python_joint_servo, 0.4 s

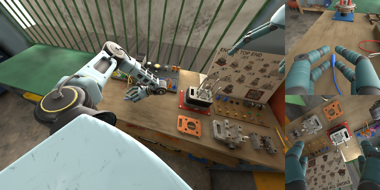R joints 126 -11 -127 25 -37 106 122, 548 -25 1231, 0 0 -100, 0 100 0, 112, tips 19 -66 131, 19 66 131, -19 66 131, -19 -66 131. L joints 85 41 -126 92 -93 114 93, 329 376 873, -56 70 -45, 78 62 0, 9, tips 19 12 131, 19 -13 131, -19 -13 131, -19 13 131. Torso joints 714. Base. Head 43 54. Camera 108 51 1404, 43 40 -81, 68 -74 0
right.servo_j([2.204, -0.190, -2.209, 0.438, -0.652, 1.858, 2.126])
right.gripper.move(0.112)
right.move_thumb(0.019, -0.066, 0.131)
right.move_index(0.019, 0.066, 0.131)
right.move_middle(-0.019, 0.066, 0.131)
right.move_ring(-0.019, -0.066, 0.131)
left.servo_j([1.487, 0.711, -2.196, 1.610, -1.626, 1.996, 1.620])
left.gripper.move(0.009)
left.move_thumb(0.019, 0.012, 0.131)
left.move_index(0.019, -0.013, 0.131)
left.move_middle(-0.019, -0.013, 0.131)
left.move_ring(-0.019, 0.013, 0.131)
torso.move(0.714)
base.move(0.000, 0.000, 0.000)
head.move(0.744, 0.938)

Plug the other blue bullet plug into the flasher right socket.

right.servo_j([2.207, -0.191, -2.209, 0.439, -0.650, 1.859, 2.128])
left.servo_j([1.396, 0.508, -2.338, 1.370, -1.556, 2.013, 1.581])
left.move_thumb(0.019, 0.013, 0.131)
